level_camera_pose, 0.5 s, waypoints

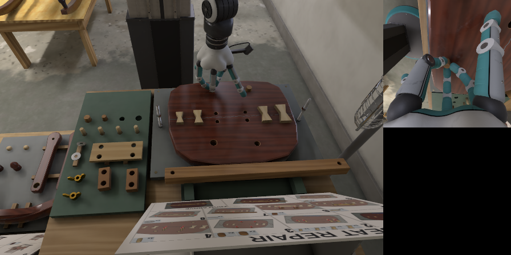R 71 524 580, 1 100 -1, -69 0 -73, 10, tips 0 -12 146, 98 -31 142, 8 10 146, -8 11 146, -98 -32 141. Base. Camera 1435, 0 79 61, 100 -1 0
R518631395501600499431500427010t500500500i500500500m500500500r500500500l500500500 B500500500

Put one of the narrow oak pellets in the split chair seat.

R518633395501600499432500427000t500510494i502499499m495491494r506492495l499499499
